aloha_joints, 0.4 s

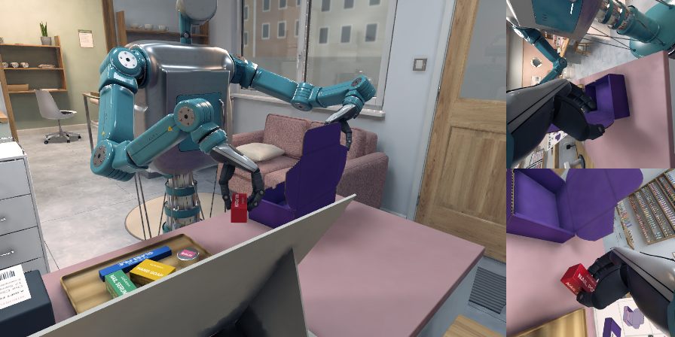R joints 37 26 -14 104 35 -85 -23, 560 -253 925, 16 -20 -97, 77 63 0, 29, tips 15 22 124, 22 65 126, 4 67 125. L joints 69 37 -47 69 104 -88 -121, 570 194 978, 44 -37 -82, 68 73 4, 36, tips 15 -21 124, 21 -73 125, 4 -73 125. Torso joints 306. Base. Camera 1012 -741 1223, -62 72 -31, 76 65 2
[1.200, 0.641, -0.819, 1.210, 1.822, -1.535, -2.104, 0.38, 0.015, -0.021, 0.124, 0.021, -0.073, 0.125, 0.004, -0.073, 0.125, 0.641, 0.452, -0.238, 1.810, 0.608, -1.480, -0.397, 0.30, 0.015, 0.022, 0.124, 0.022, 0.065, 0.126, 0.004, 0.067, 0.125, 0.306, 0.000, 0.000, 0.000]

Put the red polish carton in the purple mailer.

[1.198, 0.641, -0.819, 1.207, 1.821, -1.534, -2.107, 0.38, 0.015, -0.022, 0.124, 0.021, -0.073, 0.125, 0.004, -0.073, 0.125, 0.717, 0.354, -0.383, 1.778, 0.796, -1.500, -0.661, 0.15, 0.017, 0.043, 0.118, 0.021, 0.049, 0.121, 0.005, 0.060, 0.122, 0.306, 0.000, 0.000, 0.000]
